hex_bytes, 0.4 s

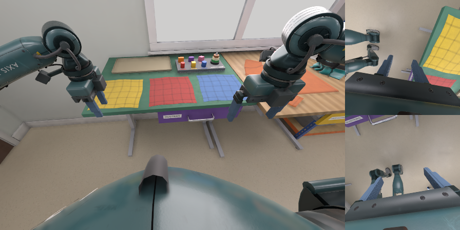R 226 279 245, 0 100 0, 100 0 9, 110. L -243 312 310, -1 100 0, -9 0 100, 51. Base. Head -6 49. Camera 1244, 0 75 66, 100 0 0

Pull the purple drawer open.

87880187589F80FA2513F80080080080080080089C800800800800800
